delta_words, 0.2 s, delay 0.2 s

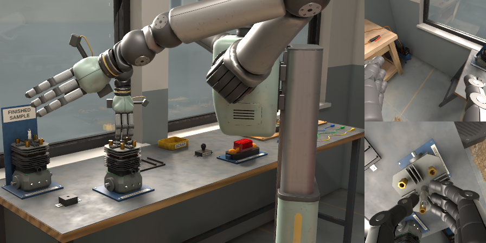R -213 441 1757, -1 100 0, 30 1 -95, 18, tips 0 -19 145, 23 16 146, 0 16 147, -23 15 146. L -287 192 1106, -84 50 22, 25 0 97, 126, tips 0 76 145, 23 -74 147, 0 -74 147, -23 -74 147. Base. Camera 661, 0 22 98, 100 -1 0

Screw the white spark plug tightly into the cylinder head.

R away 2 ccw 52 close 1t500502500i500500500m500501500r500501500 L away 1i500500500m500500500r500500500 B500500500
